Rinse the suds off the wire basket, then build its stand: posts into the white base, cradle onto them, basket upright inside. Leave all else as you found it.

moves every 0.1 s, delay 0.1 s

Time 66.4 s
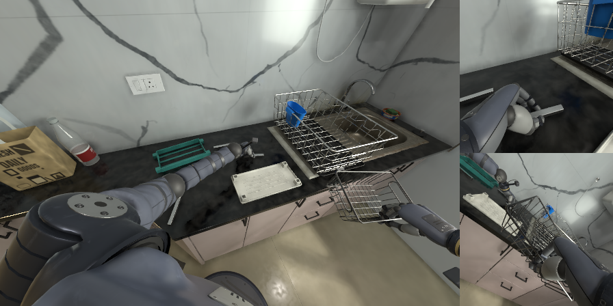C546 R621621291501596529475472593000t514550623i521547625m504553625r488546620l473549609e629578176 L537661399557582505510500400001t515465624i516441625m506457573r490460565l479461558e453613316 E530546

Rr501498499 L500486499501500501500m500500497r500500497l501500497
L502474499502502502500i501516494m500500497r500500497e492493507
L508476497507508508500m500500497r500500497l500500498
L514483495512514515500m500500497r500500497l500500498
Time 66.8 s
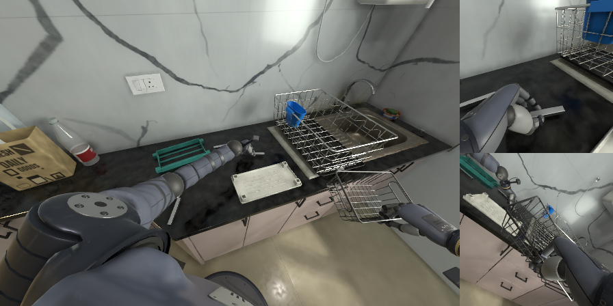C546 R621621291501596529475472593000t514550623i521547625m504552625r488547620l473549609e629578176 L537655399556583506508502400001t515464624i517441625m506456569r490460561l479461555e452612317 E530546

L519489494515518519500
L520492493517520521500m500500497r500499498l500499498
L521493492517520521500
L521491491517519521500
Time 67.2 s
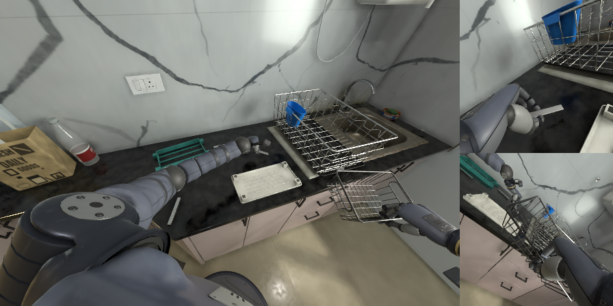C546 R621620291501596529475472593000t514550623i521547625m504552625r488547620l473549609e629578176 L542650397538592512485519403001t515464624i516441625m507456566r491460558l479461553e454608321 E530546

L522490490517518522500m500499498r499499499l500499499
L524489488517517522500e517488509
Ri499496498l500499500 L526488486517517523500e520487509
L526487485517517523500r500498499l500499499e522487507
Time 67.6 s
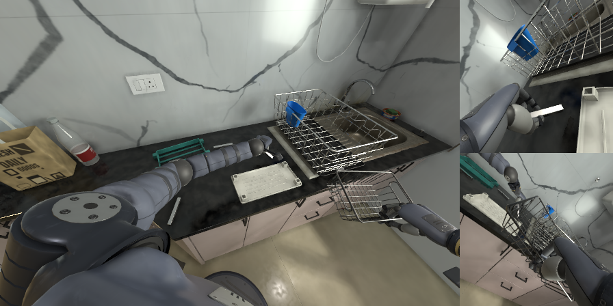C546 R621620291501596529475472593000t514550623i521547625m504552625r488547620l473549609e629578176 L553646393509594533446532422001t515464624i516441625m507455563r490459557l478459551e461603325 E530546

L529486483516516523500e526487505
Rl499501500 L530484482516515524500
L531483480517515525500
L531483479516515525500
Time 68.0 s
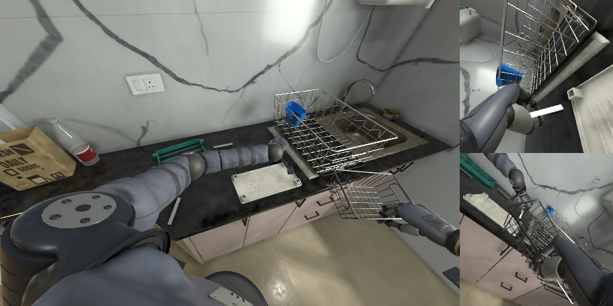C546 R621621291501596529475472593000t514550623i521547624m504552625r488546620l474548609e629578176 L564639387487581557418524447001t515464624i516441625m507455563r490457556l478458551e472597327 E530546

L529487480514513522500
L525495483512511519500
L515509489507507511500
L504519496
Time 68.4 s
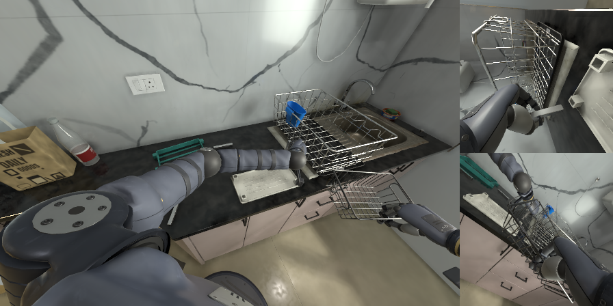C546 R621621291501596529475472593000t514550623i521547624m504552625r488546620l473549609e629578176 L575633380476562575406505466001t515464624i516441625m507455563r490457556l478458551e486592326 E530546

L499515500500500500500
hold
L500500499
L500500499
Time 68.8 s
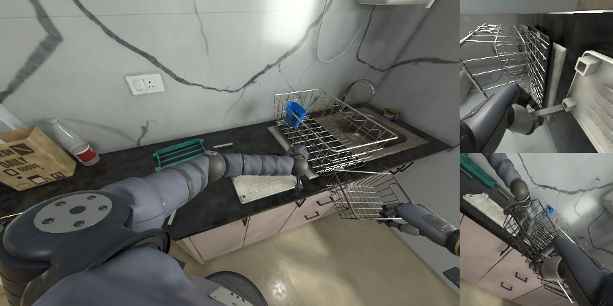C546 R621621291501596529475472593000t514550622i521547624m504552625r488546620l473549609e629578176 L578639378475557578405500470001t515464624i516441625m507455563r490457556l478458551e488594324 E530546

Rr500498499l501500500
hold
Rl499500500
Rl499500500 L501501501500500499500
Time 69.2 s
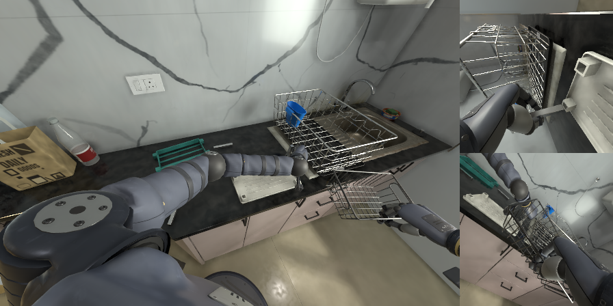C546 R621621291501596529475472593000t514550622i521547624m504552626r488546620l474549609e629578176 L578639378475557578405500470001t515464624i516441625m507455563r490457556l478458551e488594324 E530546

L502503501500500498500
L501504500
L500505500
L500505500
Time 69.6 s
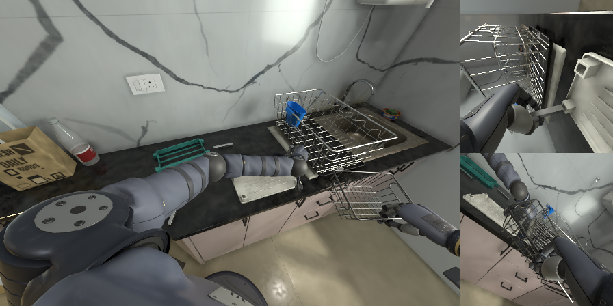C546 R621621291501596529475472593000t514550622i521547624m504552626r488546620l473549609e629578176 L578640379476558578405502470001t515464624i516441625m507455563r490457556l478458551e489595323 E530546

L500505500
L499505500e502500500
Rl501500500 L499506500e501499500
L499505500
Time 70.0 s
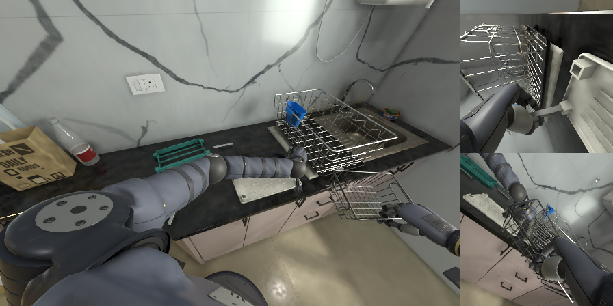C546 R621621291501596529475472593000t514551622i521547624m504552626r488546620l473549609e629578176 L578642379476558578405502470001t515464624i516441625m507455563r490457556l478458551e489595323 E530546

L500505500
Rl499500500 L500505500
L500505499
L500506499
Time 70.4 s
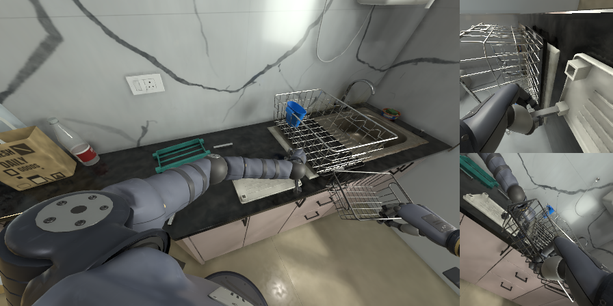C546 R621621291501596529475472593000t513551622i521547624m504553626r488546620l474549609e629578176 L578645379476558578405502470001t515464624i516441625m507455563r490457556l478458551e490596322 E530546

L500506500
hold
hold
hold
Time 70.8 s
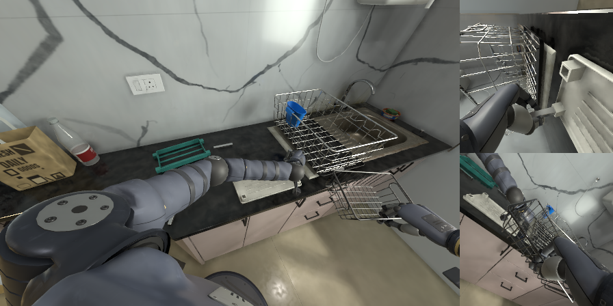C546 R621621291501596529475472593000t513551622i521547624m504553626r488546620l473549609e629578176 L578647379476558578405501470001t515464624i516441625m507455563r490457556l478458551e490597321 E530546

hold
L499500500t503486495i502514495
L499501500t501494498i501506498
Lt500501500i500499500
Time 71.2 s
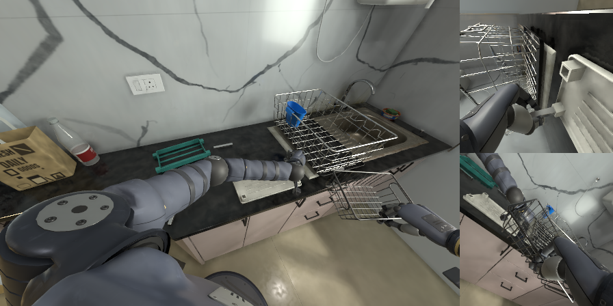C546 R621621291501596529475472593000t513551622i521547624m504553626r488546620l473549609e629578176 L578647379476558578405502470001t515464624i516441625m507455563r490457556l478458551e490597321 E530546

L500499498t500502500i500498500
L503493489t500503500i500497500
L504486481499500498500t500504500i499496500
L494485479494504490500t500506500i499494500m500501504r500501504l500501503
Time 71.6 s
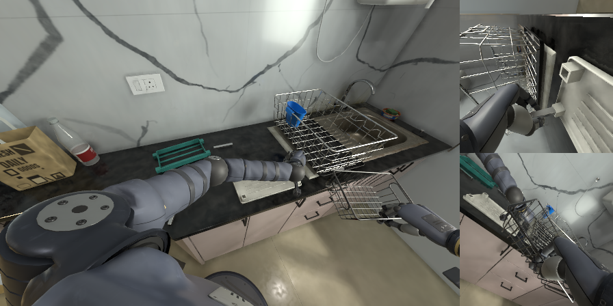C546 R621621291501596529475472593000t513551622i521547624m504553626r488546620l473549609e629578176 L579646377476558578405502470005t515467624i516438625m507455563r490457556l478458551e490597321 E530546

L480489483488508482500
L470494489485510477500i500498500m500502505r500503504l501502506e433507515
L465497494483510474500t500502500m500500506r500501505l500501503
L463499495481511474500r500501505l501502503
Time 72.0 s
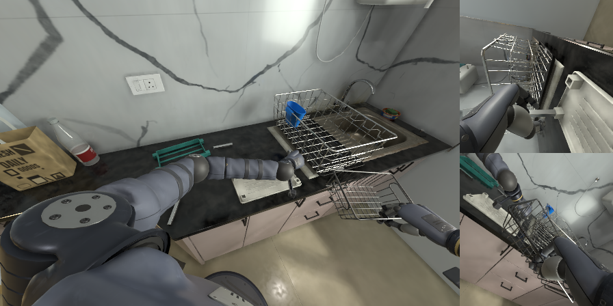C546 R621621291501596529475472593000t514551622i521547624m504552626r488546620l473549609e629578176 L573642369499572570405520478013t515473624i515433625m507457567r490459560l478460554e470599326 E530546

L462500494481511474500m500499504r500500504l501501503
L456500494479510476500
L450500495476510479500m499500502r500500502
L446500497476508482500r500500501l500500501
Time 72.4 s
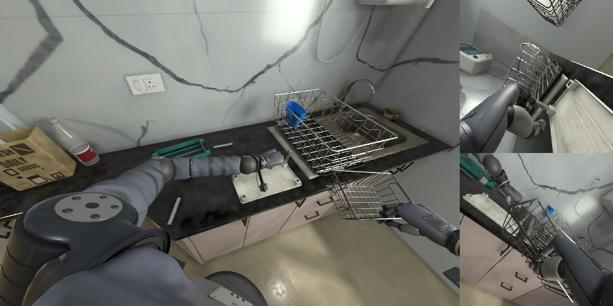C546 R621621291501596529475472593000t514551622i521547624m504552626r488546620l473550609e629578176 L558642365538582543415549482014t515474624i515433626m507456572r490460565l479461558e441601325 E530546

L445501498477504487500
L446501498478500495500m500500501
L448500499481496501500
L448500499484492507500
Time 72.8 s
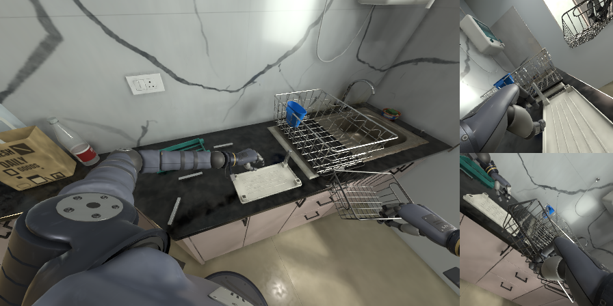C546 R621621291501596529475472593000t514551622i521547624m504552626r488546620l473550609e629578176 L535642362556582512424556469014t515474624i515433626m506457574r490460566l479461559e420588324 E530546

L449500499486489511500
L450500500488485515500
L452501500490481519500
L455501499492478522500e484475493
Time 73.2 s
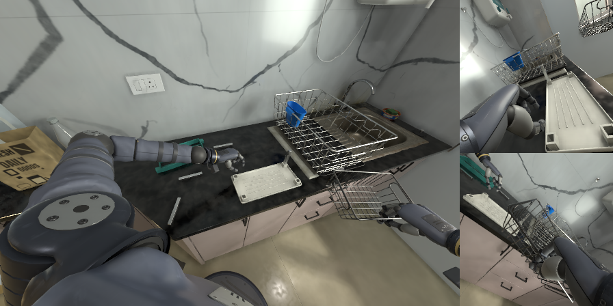C546 R621621291501596529475472593000t514551622i521547624m504553626r488546620l473550609e629578176 L512643362542591502424536445014t515474624i515433626m506457574r490460566l479461559e407571322 E530546

L457501499494477523500e489483494
L459500500496476523500e494492496
L461500501497475523500e500496501
L462501502499474523500e506499506
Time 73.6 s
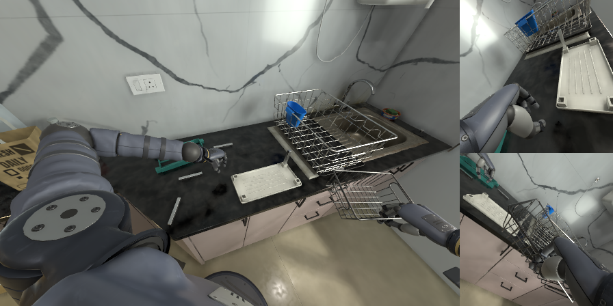C546 R621621291501596529475472593000t514551622i521547624m504553626r488546620l473550609e629578176 L491643362509600501442507419014t515474624i515433626m506457574r490460566l479461559e401564319 E530546

L465501502500474522500
L467501502501474522500
L468501503502474522500
L469501504503474522500
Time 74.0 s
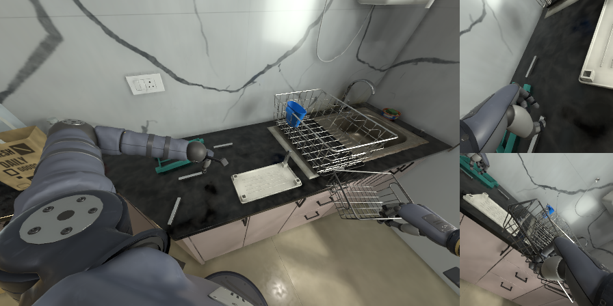C546 R621620291501596529475472593000t514551622i521547624m504553626r488546620l473550609e629578176 L473644362477597497480493402014t515474624i515433626m506457574r490460566l479461559e405564322 E530546

L469503503503474521500
L471506503503476520500
L474511502502479517500
L483520501501487511500e516511507
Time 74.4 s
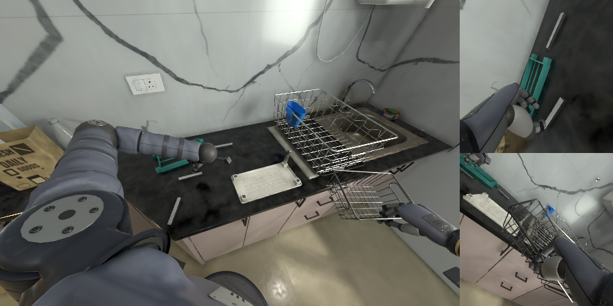C546 R621621291501596529475472593000t514551622i521547624m504553626r488546620l473550609e629577176 L458644363452587487520497402014t515474624i515433626m506457574r490460566l479461559e414568328 E530546

L492524500e511509504
L497516499
hold
hold
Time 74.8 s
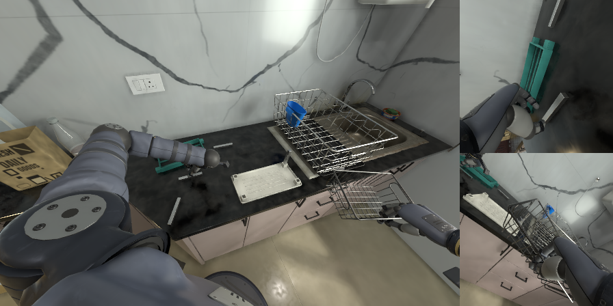C546 R621621291501596529475472593000t514551622i521547624m504553626r488546620l473550609e629577176 L453652363445582482532500405014t515474624i515433626m506457574r490460566l479461559e419572329 E530546

hold
hold
hold
hold
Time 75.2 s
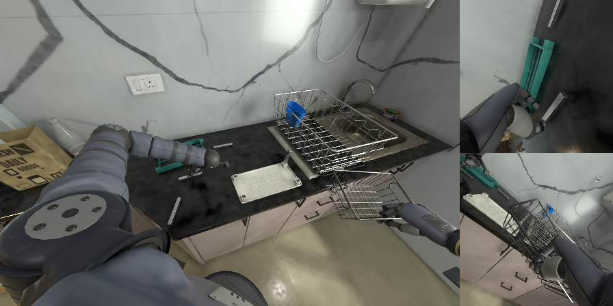C546 R621621291501596529475472593000t514551622i521547624m504553626r488546620l473550609e629578176 L453652363445582482531500405014t515474624i515433626m506457574r490460566l479461559e419573330 E530546

hold
L501508501
L501516502t500496500i500505500
L501520501
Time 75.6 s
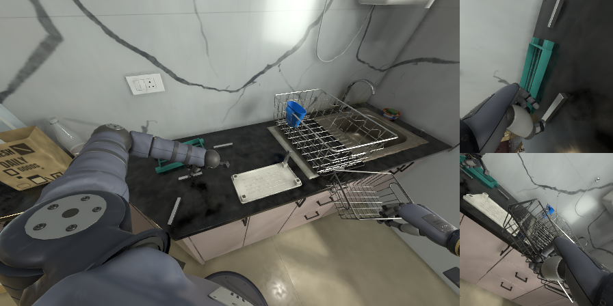C546 R621620291501596529475472593000t513551622i521547624m504553626r488546620l473550609e629578176 L453654363445582482531500405014t515474624i515433626m506457574r490460566l479461559e419573330 E530546

L501518501t500496500i500506500
L500511501t500496500i500506500
Li501506500
Lt500496500i501506500
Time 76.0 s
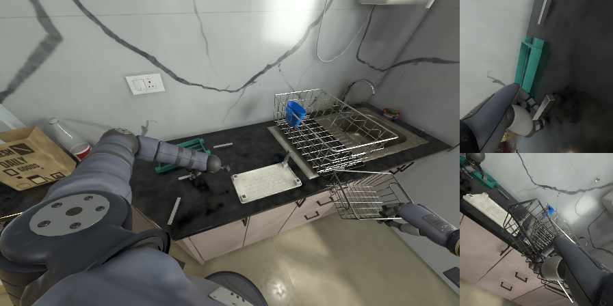C546 R621621291501596529475472593000t513551622i521547624m504553626r488546620l473550609e629578176 L454661364445582482531500405006t515469624i515439626m506457574r490460566l479461559e422577330 E530546

Rl499500500 Lt500496500
Lt500495498i501508497m500500499r500500499
L500501500t501489496i502514494m500500497r500500497l500499498
Lt502486495i503516494l501500497
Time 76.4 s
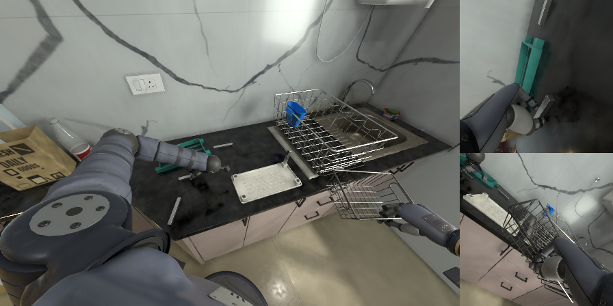C546 R621621291501596529475472593000t513551622i521547624m504553626r488546620l473550609e629578176 L454661364445582482531500405003t515467625i516442626m506457574r490460566l479461559e422577330 E530546

L500499499t501487496i502512495m500500497r500500497l501499497
Rl500499500 L501487499499500499500t501486496i502514495m500500497r500500497l501499497
L504475498499501498500t501488496i502512495m500500497r500500497
L518476491498506494500t501493498i501507498m500500497r500500497l500500498
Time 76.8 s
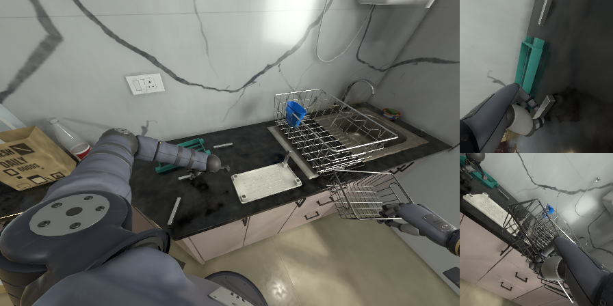C546 R621621291501596529475472593000t513551622i521547624m504553626r488546620l473549609e629578176 L454659363446582482531500405002t515467624i516443625m506456570r490460562l479460556e421576330 E530546

L533484483496511490500m500500497r500500497l500500498e497491501
L542490479494514488500m500500497l500500498e502494503
L545494478494515487500m500500497r500499498l500499498e504497503
L546496478494515485500
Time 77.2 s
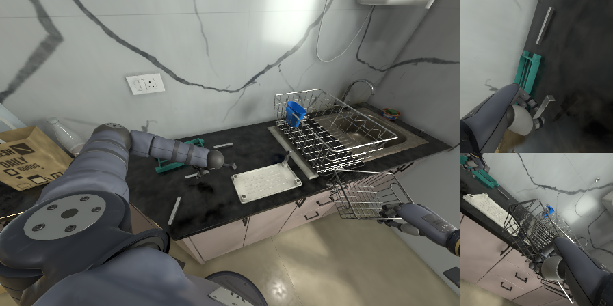C546 R621620291501596529475472593000t514551622i521547624m504552626r488546620l473549609e629578176 L467651357454588485516491402003t515467624i516443626m506456567r490460559l479460553e420572330 E530546

L546496478494515485500t501491498i501509497m500499498l500499499
L545495478493514484500t501492498i501508497m500499498r499499499
L545493479493513483500t501493498
L545493479493513482500t501491497i501509497r500499499e504500502
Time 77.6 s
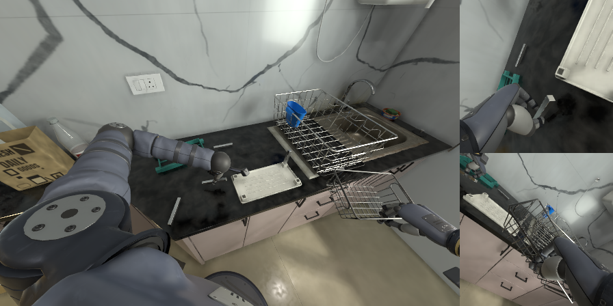C546 R621621291501596529475472593000t514551622i521547624m504552626r488546620l473549609e629578176 L488650348472595484491481402003t515467624i516443626m506455564r490459557l478459552e422573331 E530546

L545493480493513482500t502489497i502511497r500499499e504498503
Rl501500500 L544491481493511480500t502487496i502512495
L544490482492510478500t502486496i503514495r500499499
L542488484492508475500t502485495i503516494
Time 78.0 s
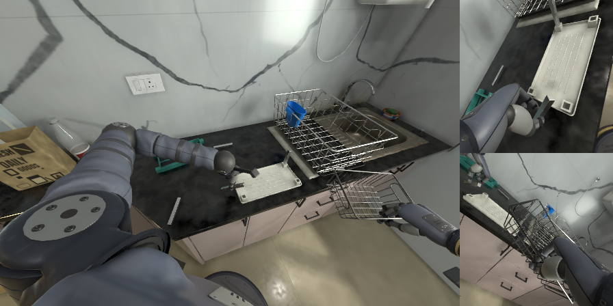C546 R621621291501596529475472593000t514551622i521547624m504552626r488546620l473549609e629578176 L509646338495597477466477409003t515467624i516443626m506455563r490458556l478459551e424573332 E530546

Rl499500500 L540486489492505471500t502484495
L531485496492499469500i502517493
L521485504493493468500
L506486513495486470500
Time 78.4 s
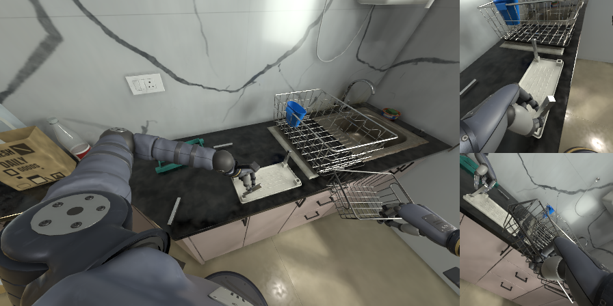C546 R621621291501596529475472593000t514551622i521547624m504552626r488546620l473549609e629578176 L528640333532588465451484414002t515467624i517443626m506455563r490457556l478459551e420577329 E530546

Rl500499500 L491488520497479474500
L478490525499474480500
L471491529501471485500
L466493531502468490500e480509477
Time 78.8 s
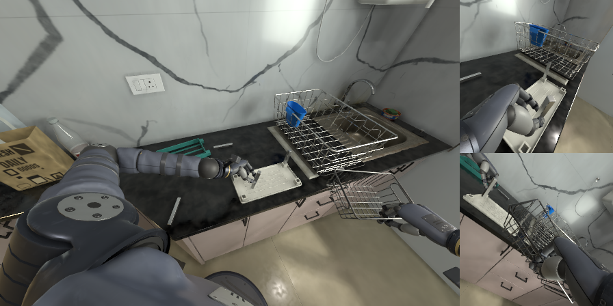C546 R621621291501596529475472593000t513551622i521547624m504553626r488546620l473549609e629578176 L529634339568569474468495405002t515467624i517443626m506455563r490457556l478459551e409583319 E530546

L463495530502468494500
L466501528502471496500
L472509523501476498500
L483518513501485499500
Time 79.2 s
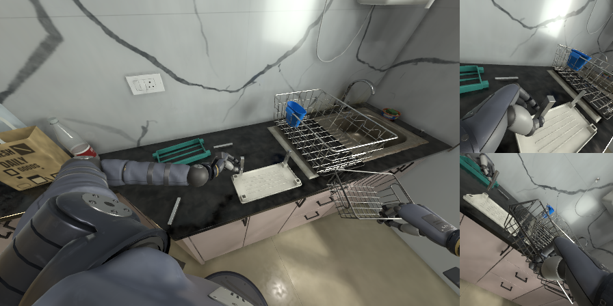C546 R621621291501596529475472593000t513551622i521547624m504552626r488546620l474548609e629578176 L513631355580558514518499402002t515467624i517443626m506455563r490457556l478459551e402586310 E530546

L494523505
L499516501t503486496i502513495m500500499l500499499
Lt502491497i500508497
Lt502493498i500506498
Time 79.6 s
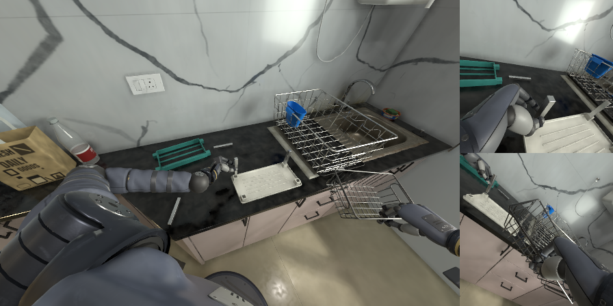C546 R621621291501596529475472593000t513551622i521547624m504552626r488546620l474548609e629578176 L508639359578557525531500405003t515467624i517443626m506455563r490457556l478458551e403592308 E530546

L500500499m500500501l500500501
Lr500500501
hold
hold
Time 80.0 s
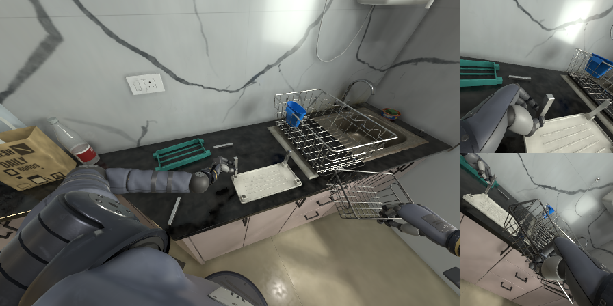C546 R621621291501596529475472593000t514551622i521547624m504552626r488546620l474548609e629578176 L508639359578557525531500405003t516467624i516442626m506455563r490457556l478458551e403592308 E530546

L500502499
L500504498
L500505498
L499505499
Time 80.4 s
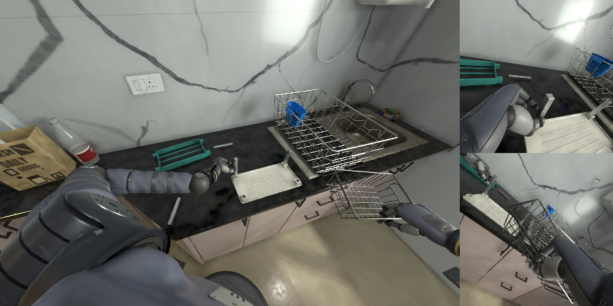C546 R621621291501596529475472593000t514551622i521547624m504552626r488546620l474548609e629578176 L508640359578557525531500405003t516467624i516442626m506455563r490457557l478458552e403592307 E530546

L499505500
Rl501500500 L500505500e502500502
L500506500
L499506501
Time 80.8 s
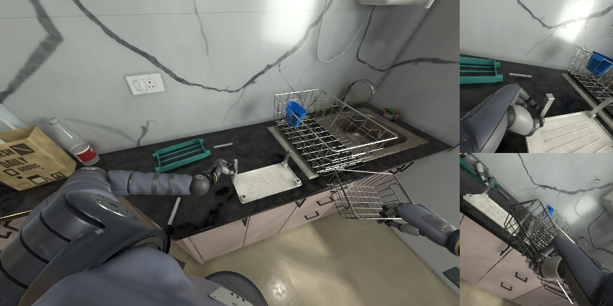C546 R621621291501596529475472593000t513551622i521547624m504552626r488546620l474548609e629578176 L508642358578557525531500405003t516467624i516442626m506455563r490457557l478458552e403593307 E530546

Rr500499499l498500500 L499507499t499492498i501509497
L500508499t498490497i502511496
L500500500500500500500t498488496i502514495 B500500500
Rl500499499 L500498500t497487496i502514495m500500499r499500499l501500499
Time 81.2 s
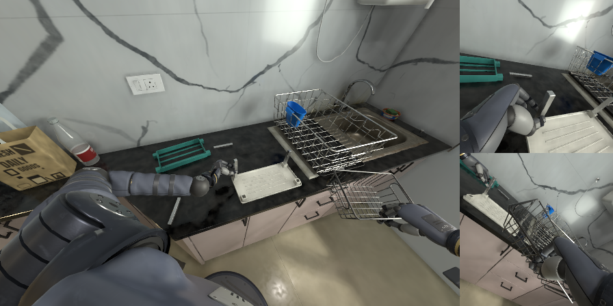C546 R621621291501596529475472593000t513551622i521547624m504552626r488546620l473549609e629578176 L508644359578557525531500405003t518467624i516443626m506455563r490457557l478458552e404594307 E530546

Lt498487496
Lt500487496
hold
Rl500501500
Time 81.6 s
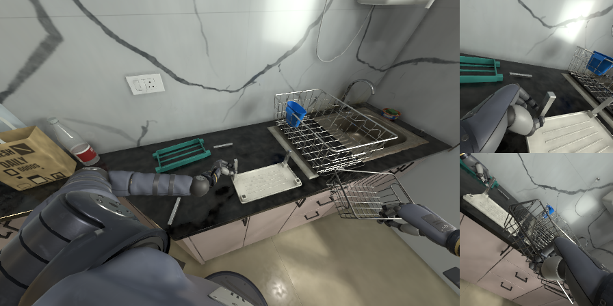C546 R621621291501596529475472593000t514551622i521547624m504552626r488546620l474548609e629578176 L508643359578557525531500405003t516466624i516443626m506455563r489457556l478458551e404594307 E530546

Lt499489496i502513495
L500498500499500500500t499494498i501507497
Rl500501500 L500497499
L500497500502500500500i501507498m500500501l500500501
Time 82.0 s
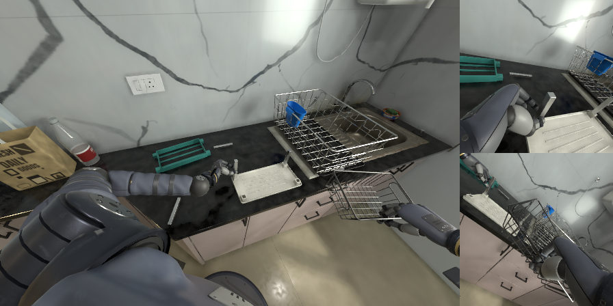C546 R621621291501596529475472593000t514551622i521547624m504552626r488546620l474549609e629578176 L508643359578557525531500405003t516467624i516443625m506455562r489457556l478458551e404593307 E530546

Rl499501500 L501498500505500500500r500500501
L501501500504500500500
Rl499501500 L500504500
L499506500
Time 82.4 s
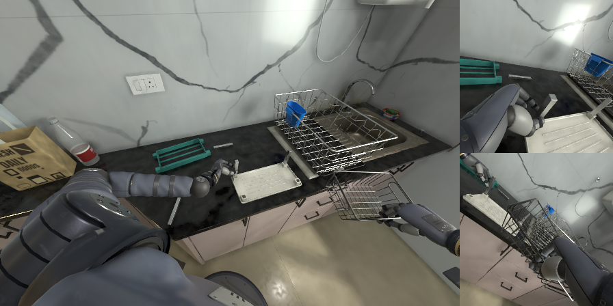C546 R621621291501596529475472593000t514551622i521547624m504552626r488546620l474550609e629578176 L509642359578556527531504405003t515467624i516442626m506455563r490457557l478458552e404595307 E530546

L499506500
L499507500t500491498i501509497
Rl499501500 L500499500t500489497i502511496r500500499
Ll501500499
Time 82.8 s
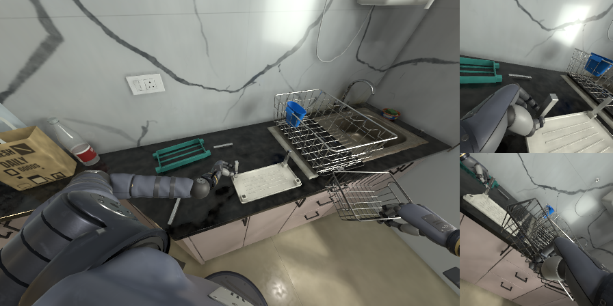C546 R621621291501596529475472593000t513551622i521547624m504552626r488547620l473551609e629578176 L509644359579555528530504405003t516467624i516443625m506455563r490457557l478458552e404596306 E530546

Lt500489497m500500499
hold
hold
hold
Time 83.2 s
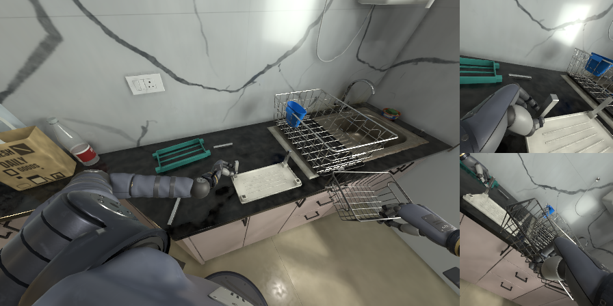C546 R621621291501596529475472593000t514551622i521547624m504552626r488547620l473552609e629578176 L509644359578556527531504405003t515467624i516443625m506455563r490457556l478458551e404595306 E530546

L500499500t500493498i501507498r500499500
L499498500m500500501
L499498501499499499500
L500499501496499497500t501493498l500501501
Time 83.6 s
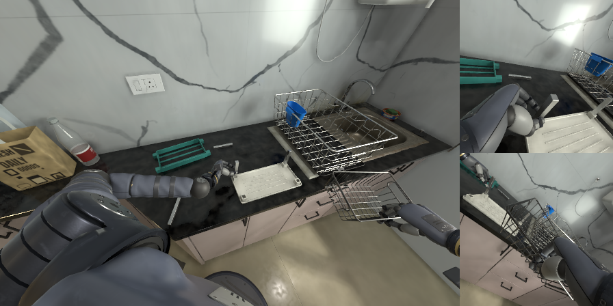C546 R621621291501596529475472593000t514551622i521547624m504552626r488547620l473552609e629578176 L509643359578556528531504405003t515467624i516442626m507455563r490457556l478458551e404595306 E530546

L500501501495500496500e499501497
L500503501497500498500
L500505499
L500506499e501508494
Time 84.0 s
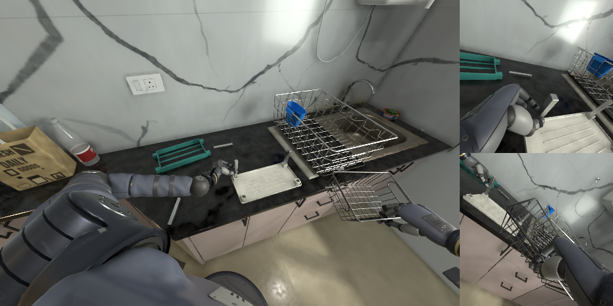C546 R621621291501596529475472593000t513551622i521547624m504552626r488547620l473552609e629578176 L509644359580554525531498405003t515467624i516442626m507455563r490457556l478459552e404596305 E530546

L499506499e501509493
L499508499t499490497i501509497e501507494
L500509501t499488496i501511496e502507495
L500500501500500500500t500486495i502513495l500499499
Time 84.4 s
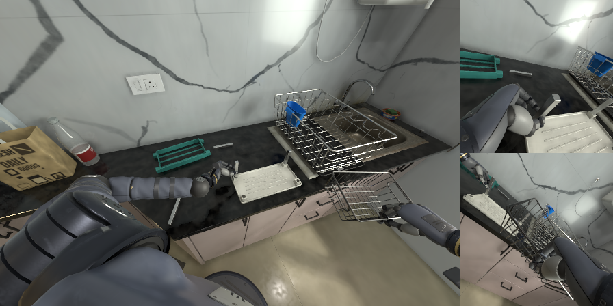C546 R621621291501596529475472593000t514551622i521547624m504552626r488547620l473552609e629578176 L509645359580554525531498405004t516468624i516443626m507455563r490457556l478459552e404598304 E530546

L499499500t500484495i503514495m500500499
hold
Lt500485495
Li501515494
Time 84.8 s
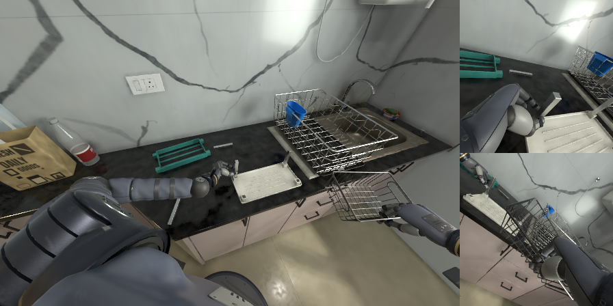C546 R621621291501596529475472593000t514551622i521547624m504552626r488547620l473552609e629578176 L509645359580554525531498405002t516466624i517443626m507455563r490457556l478458551e404599302 E530546

hold
Lt501487496i501514494
L500499500t501494499i501507498
L500497500
